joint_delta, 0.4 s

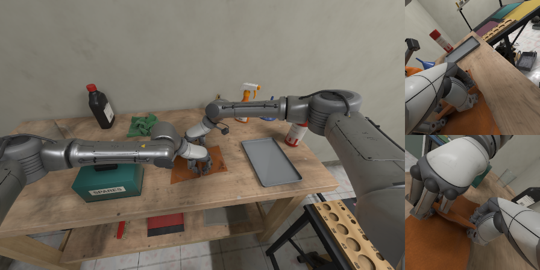R joints 75 43 -82 91 112 -45 -46, 642 -47 175, -1 3 -100, -7 100 3, 3, tips 18 45 131, 25 65 134, 7 64 134, -12 47 60. L joints 68 39 -81 114 68 -43 5, 529 -56 176, 0 -2 -100, -8 100 -2, 4, tips 18 -45 131, 25 -64 134, 7 -66 134, -11 -46 61. Torso joints 748. Base. Head -8 42. Camera 139 -12 732, 73 -10 -67, -14 -99 0

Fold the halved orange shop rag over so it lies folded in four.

R504502502503500497504497t500508497i499493498m500495498r500500500 L504503503506503496504496t500493498i499505499m499505498r500500500 B500500500
